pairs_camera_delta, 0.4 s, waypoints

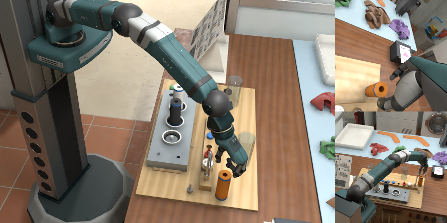R 181 170 1231, -20 62 76, 72 62 -32, 33, tips 15 14 124, 15 80 125, 6 44 74. Base. Camera 1096, 3 -75 -66

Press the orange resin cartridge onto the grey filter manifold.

position x=-1 y=+9 z=+8 rotation rx=-0.4 ry=+0.2 rz=-0.3 thumb thumb_x=+0 thumb_y=+0 thumb_z=+0 index index_x=+0 index_y=+1 index_z=+0 middle middle_x=+0 middle_y=+0 middle_z=-1 | base forward=+0 left=+0 turn_left=+0.0
